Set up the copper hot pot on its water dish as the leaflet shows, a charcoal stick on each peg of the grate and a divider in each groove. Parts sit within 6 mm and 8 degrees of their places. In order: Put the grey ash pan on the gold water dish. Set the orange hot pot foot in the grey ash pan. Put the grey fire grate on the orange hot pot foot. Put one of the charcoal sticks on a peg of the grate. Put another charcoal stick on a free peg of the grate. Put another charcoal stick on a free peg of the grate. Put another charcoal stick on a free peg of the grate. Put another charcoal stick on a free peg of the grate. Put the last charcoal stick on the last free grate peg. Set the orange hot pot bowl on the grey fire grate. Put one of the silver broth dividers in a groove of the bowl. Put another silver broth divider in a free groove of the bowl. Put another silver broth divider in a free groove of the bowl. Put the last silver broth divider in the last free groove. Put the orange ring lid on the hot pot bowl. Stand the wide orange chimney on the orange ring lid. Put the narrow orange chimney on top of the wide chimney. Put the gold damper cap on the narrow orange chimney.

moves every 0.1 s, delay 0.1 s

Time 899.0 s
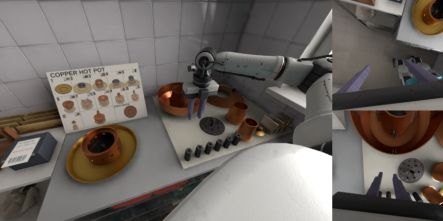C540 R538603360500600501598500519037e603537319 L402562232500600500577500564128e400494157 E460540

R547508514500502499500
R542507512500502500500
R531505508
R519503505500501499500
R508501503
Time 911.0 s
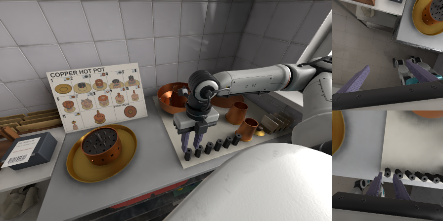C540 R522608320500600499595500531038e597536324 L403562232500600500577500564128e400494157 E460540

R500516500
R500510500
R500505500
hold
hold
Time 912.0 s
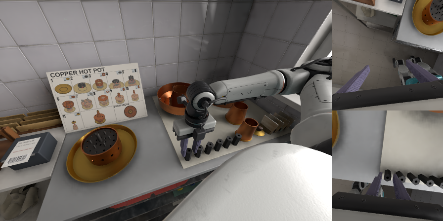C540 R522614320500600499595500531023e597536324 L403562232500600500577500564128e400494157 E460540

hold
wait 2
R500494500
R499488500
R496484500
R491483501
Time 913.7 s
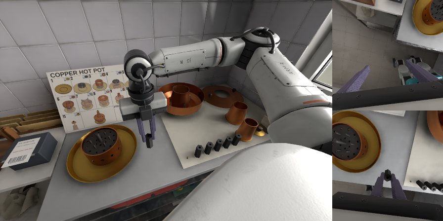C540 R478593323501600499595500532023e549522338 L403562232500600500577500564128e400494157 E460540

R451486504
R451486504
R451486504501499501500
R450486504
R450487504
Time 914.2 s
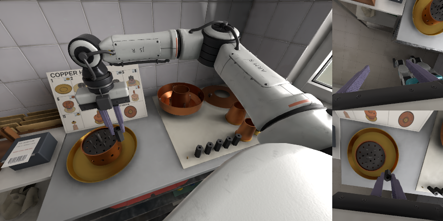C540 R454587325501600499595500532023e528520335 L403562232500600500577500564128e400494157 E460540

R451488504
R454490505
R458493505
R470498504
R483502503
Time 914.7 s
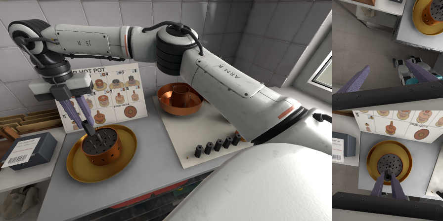C540 R427581326501600499595500532023e500520319 L403562232500600500577500564128e400494157 E460540

R493502502
hold
R500500501
hold
hold
hold
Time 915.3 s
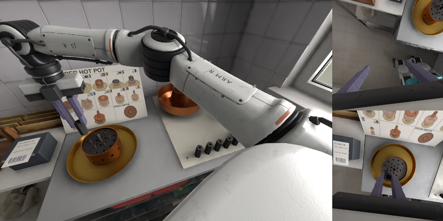C540 R424581327500600500595500532023e498521318 L403562232500600500577500564128e400494157 E460540

R500506500
R500513500499500499500
R501520501
R500525500
R500522500
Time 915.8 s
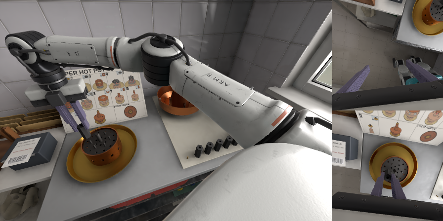C540 R424588327501600499595500532023e498523319 L403562232500600500577500564128e400494157 E460540

R500517500
R500513500
R500512500
R500510500
R500507500
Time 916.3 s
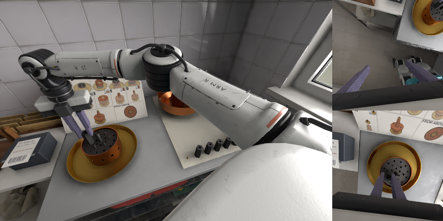C540 R424597327501600499595500532023e498528320 L403562232500600500577500564128e400494157 E460540

R500504500
hold
hold
R500501500500500500510
R500501500500500500508
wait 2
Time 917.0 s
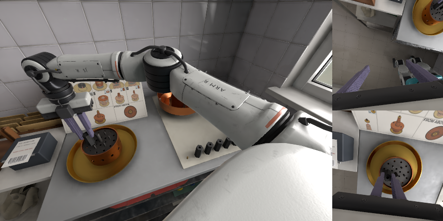C540 R424598327501600499595500532031e498529320 L402562232500600500577500564128e400494157 E460540

hold
hold
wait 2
R500493500
R501486500
R503474500
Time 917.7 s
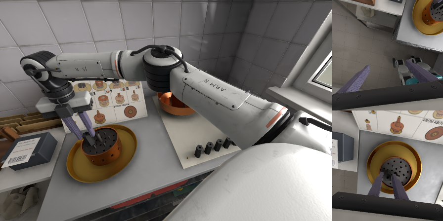C540 R424595327501600499595500532031e499528320 L403562232500600500577500564128e400494157 E460540

R508466500500500500506e508479502
R521467499e521476511
R535474499
R545486499
R550497498
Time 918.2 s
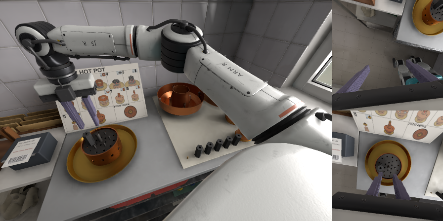C540 R438581327500600500595500533037e513517328 L403562232500600500577500564128e400494157 E460540

R551506498
R551510498500501499500
R552512498
R552512498
R551513499
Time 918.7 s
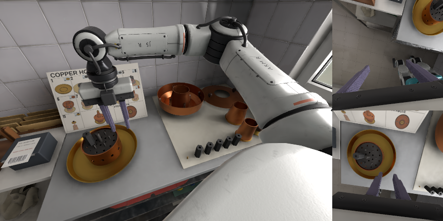C540 R463585326500600501595500532037e534518336 L403562232500600500577500564128e400494157 E460540

R551513498
R551513498e550508501
R551513498e550507497
R551513498
R551512498
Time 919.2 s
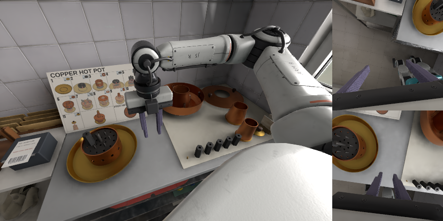C540 R493592325500600500595500532037e567524337 L402562232500600500577500564128e400494157 E460540

R552512499
R551513498
R550513498500501500500
R550513498
R547514498
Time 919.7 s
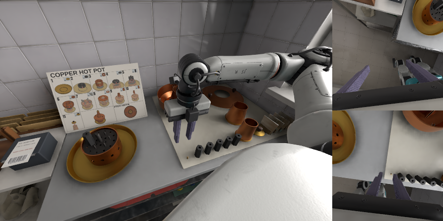C540 R521599324499600500595501531037e596534324 L403562232500600500577500564128e400494157 E460540

R540515499
R528513499
R516509499
R507505500
hold
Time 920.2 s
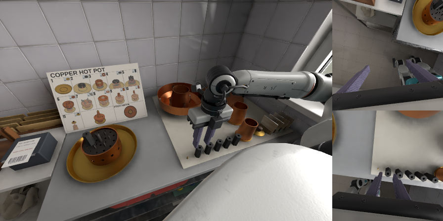C540 R534605323499600500595501531037e609539313 L402562232500600500577500564128e400494157 E460540

hold
hold
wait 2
R499500500
hold
hold
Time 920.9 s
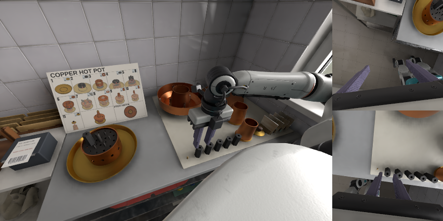C540 R534605323500600500595500531037e608539314 L403562232500600500577500564128e400494157 E460540

R500500501
hold
hold
R500504500
R500510500
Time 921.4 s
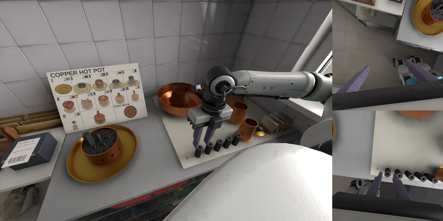C540 R534605324500600500595500531037e608539314 L403562232500600500577500564128e400494157 E460540

R500516499
R500519500
R500516500
R500511500
R500506500
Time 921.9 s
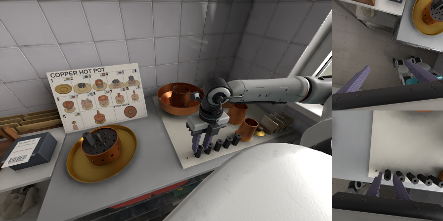C540 R534614324500600500595500531037e608540314 L403562232500600500577500564128e400494157 E460540

hold
hold
R500499500500500500463
hold
hold
hold
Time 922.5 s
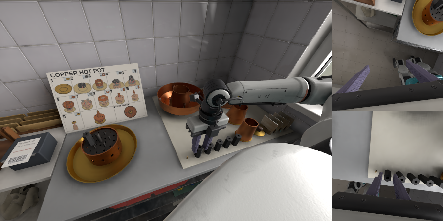C540 R534614324500600500595500531029e608540314 L403562232500600500577500564128e400494157 E460540

hold
hold
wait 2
R500494500
R499487500
R495483500
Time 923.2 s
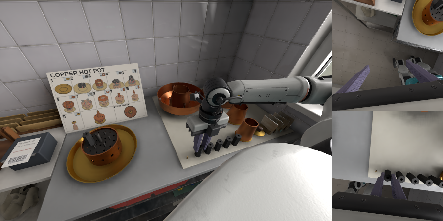C540 R534612324500600500595500531023e608540314 L403562232500600500577500564128e400494157 E460540

R488482501
R474483503
R461483505e462484533
R453484505500499499500e452479536
R449485505500499500500e450478531
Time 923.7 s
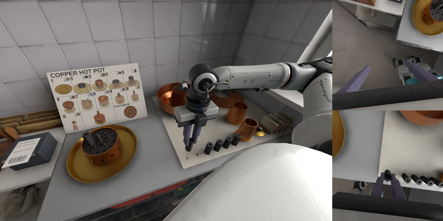C540 R520603325501600500595499531023e598536323 L402562232500600500577500564128e400494157 E460540

R448486504
R448486505
R448486505
R448487505
R448487505
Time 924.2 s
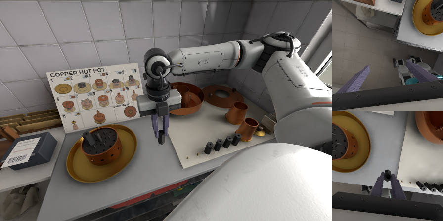C540 R489594328501600500595499532023e563524338 L403562232500600500577500564128e400494157 E460540

R449486505
R449486506
R448486506500499501500e453491496
R448486506e451490492
R449487506
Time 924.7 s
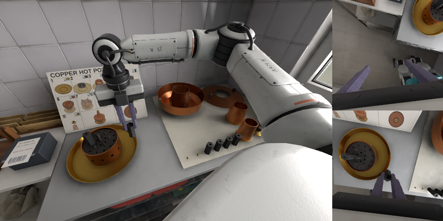C540 R461587331501600499595499532023e535519336 L402562232500600500577500564128e400494157 E460540

R452488505
R456489505
R468491504
R481495503
R492498503
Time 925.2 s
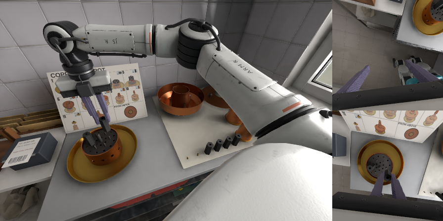C540 R442582332501600499595499532023e517519330 L403563232500600500577500564128e401494157 E460540

R498499502
hold
hold
R500506500501500500500
R500513500
R500520501
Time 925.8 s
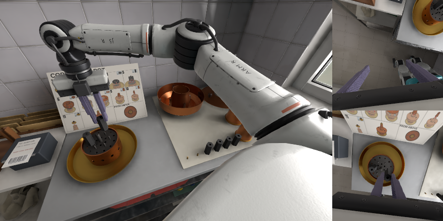C540 R440583333500600500595499532023e515520330 L402562232500600500577500564128e400494157 E460540

R501524500
R501522500
R500516500
R499513500
R500512500
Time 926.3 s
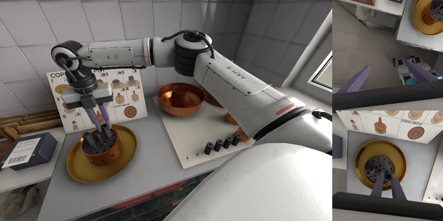C540 R440594333500600500595499532023e515525331 L402562232500600500577500564128e400494157 E460540

R500511500
R500508500
R500504500
hold
hold
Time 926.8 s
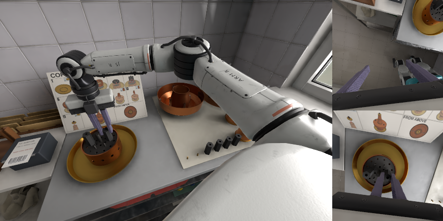C540 R440598333500600500595500532023e515526331 L403562232500600500577500564128e400494157 E460540

hold
R500501500500500500510
R500500500500500500508
hold
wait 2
R500500500
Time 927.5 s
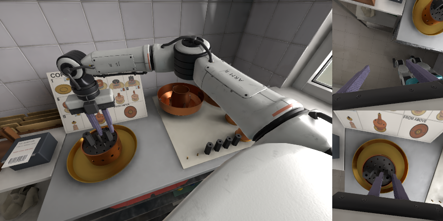C540 R441598333500600500595500532031e515526331 L403562232500600500577500564128e400494157 E460540

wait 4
R500494500
R500486500
R503475500
R506469499500500500506
R510473499500501499500
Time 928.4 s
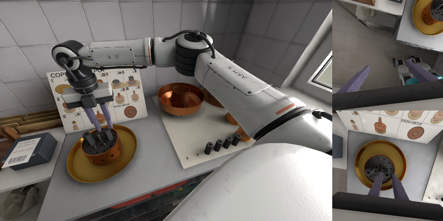C540 R442588333500600500595500532031e517522331 L403562232500600500577500564128e400494157 E460540

R515482499500502499500
R521489499500506500500e519488505
R528494499500510500500e527492508
R538500498500513500500e537497511
R547506498500515500500e545501512
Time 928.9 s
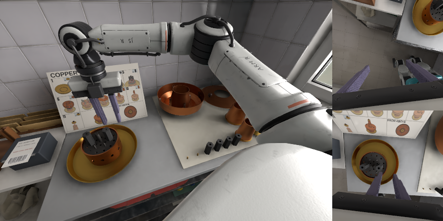C540 R455583332500600501598499519037e530517335 L403562232500600500577500564128e400494157 E460540

R551510497499515500500e548501509
R551511497499515499500e549503506
R551511497499515499500
R551512497499514499500
R552512497500514499500
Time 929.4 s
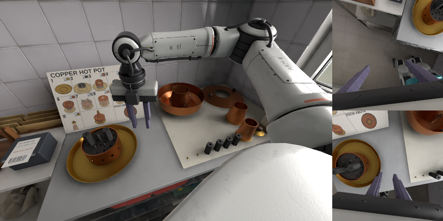C540 R483588330500600500600500491037e557520338 L403562232500600500577500564128e400494157 E460540

R552511498500515499500
R552511497499515499500
R551511497499514500500
R551511497500514500500
R551511497500515499500
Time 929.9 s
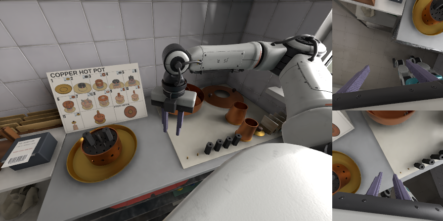C540 R511594329499600501593501464037e586528330 L402562232500600500577500564128e400494157 E460540

R551512497499515499500
R551512498499514499500
R548511498500514499500
R543510498500514499500
R533510498500512499500
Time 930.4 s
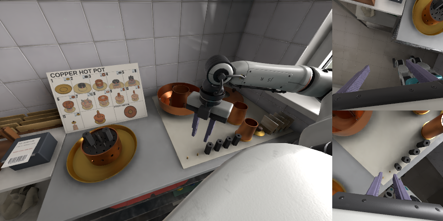C540 R537601328499600500580500440037e610540311 L402562232500600500577500564128e400494157 E460540

R523509498500508499500
R515509499500505499500e508509486
R511509500500503499500e506507490
R506505500e502505495
R502502500e500502499
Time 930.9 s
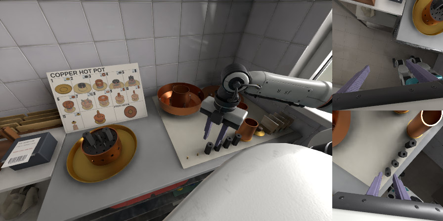C540 R545605327500600500574500433037e616545303 L403562232500600500577500564128e400494157 E460540

hold
hold
R499505500
R499510500
R500515500
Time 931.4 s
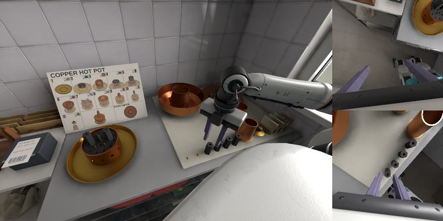C540 R545607327501600500574499433037e616545303 L403562232500600500577500564128e400494157 E460540

R500518500
R500516500
R500511500
R500505500
hold
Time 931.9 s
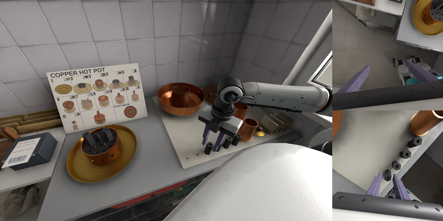C540 R545614327501600500574499433037e616544303 L403562232500600500577500564128e400494157 E460540

R499500500
R499500500500500501463
hold
hold
hold
hold
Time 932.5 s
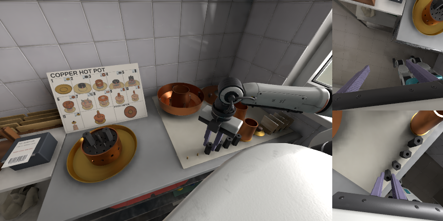C540 R545614327500600500574500433023e616545303 L402562232500600500577500564128e400494157 E460540

hold
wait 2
R500493500
R499486500
R494479501
R487476502
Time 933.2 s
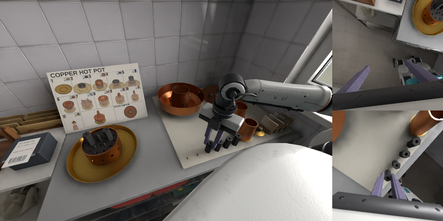C540 R544609327499600500574501433023e615544304 L402562232500600500577500564128e400494157 E460540

R482480502500501499500
R477485502500503499500
R470487503499508500500
R462486504500513501500
R455486505500514501500
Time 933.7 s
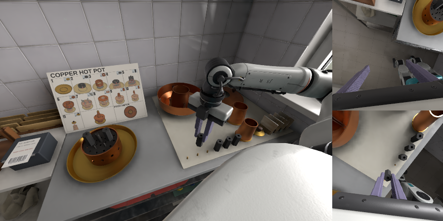C540 R529600329501600500566500425023e603536319 L402562232500600500577500564128e400494157 E460540

R451486505500514500500
R448486505500514501500e451473529
R447486505500514501500e451476524
R448486506501513501500e450479519
R448488505501513501500e450483515
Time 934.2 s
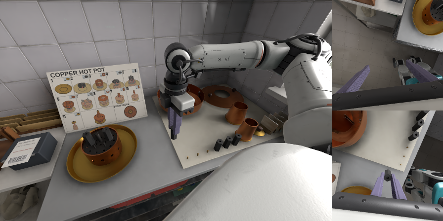C540 R502592331501600499544499410023e576523334 L402562232500600500577500564128e400494157 E460540

R448488506501513501500e451484510
R448487505500513501500e451486506
R448486506500513501500e451487502
R449487506500513501500
R449487506501513501500
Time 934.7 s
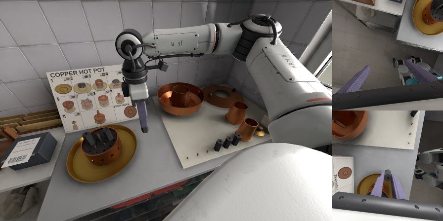C540 R473585334501600499521499402023e548516337 L403562232500600500577500564128e400494157 E460540

R448487506501513501500
R448488506501514501500
R449489506501515501500
R457492505501514501500
R465496504501513501500
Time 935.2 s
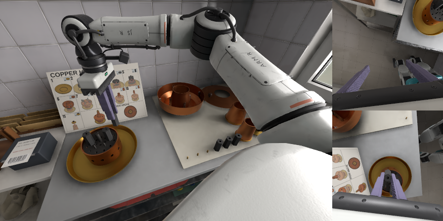C540 R446579337501600499494499400023e521514330 L403562232500600500577500564128e401494157 E460540

R471499504501510501500
R476502504501506500500
R482506504501504500500
R489509503500503500500
R495507502500502501500
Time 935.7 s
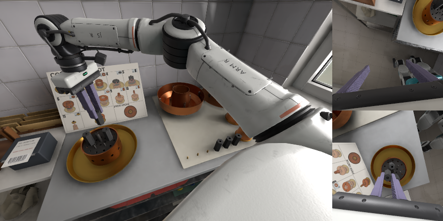C540 R434581338501600499482500402023e508517324 L403562232500600500577500564128e401494157 E460540

hold
hold
R500499500
R500500500
R500506499
R500513499501501499500
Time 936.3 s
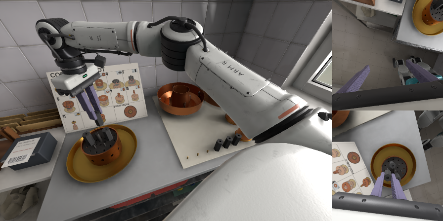C540 R434581338500600500481500402023e508517325 L403562232500600500577500564128e400494157 E460540

R500520500
R500525500
R501522500
R500516500
R500512500
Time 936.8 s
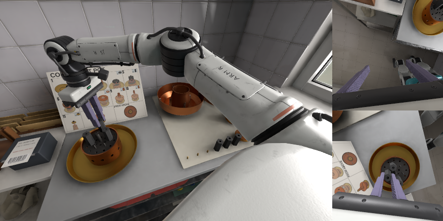C540 R434592338501600500480501402023e508522326 L403562232500600500577500564128e400494157 E460540

R500512500
R500511500
R500508501
R500504500
R500501500
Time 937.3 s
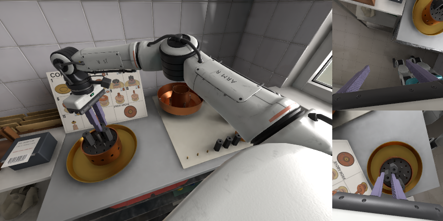C540 R434598338501600500480501402023e508524326 L403562232500600500577500564128e400494157 E460540

hold
hold
R500500500500500500510
R500500500500500500508
hold
hold
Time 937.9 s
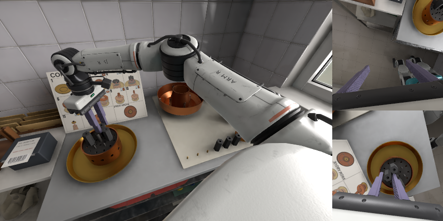C540 R434598338501600501480501402033e508524326 L403562232500600500577500564128e400494157 E460540

hold
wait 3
R500494500
R500486500
R502473500
R505465500500500500506
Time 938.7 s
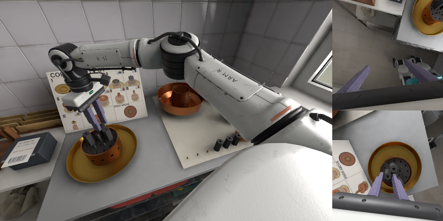C540 R434594338500600501480501402031e508523326 L403562232500600500577500564128e400494157 E460540

R511466499e512479501
R518473498500498500500
R529483498500493500500
R539492498500489500500
R546500498500487500500
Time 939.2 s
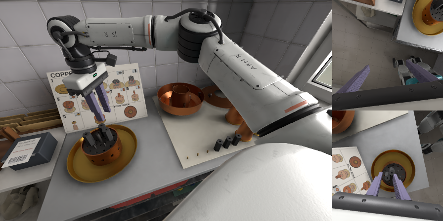C540 R447579337499600501489501401037e522513331 L403562232500600500577500564128e400494157 E460540

R550507497499487499500
R551511497499487499500
R552512497499487499500
R552512497499488499500
R552512497499488499500
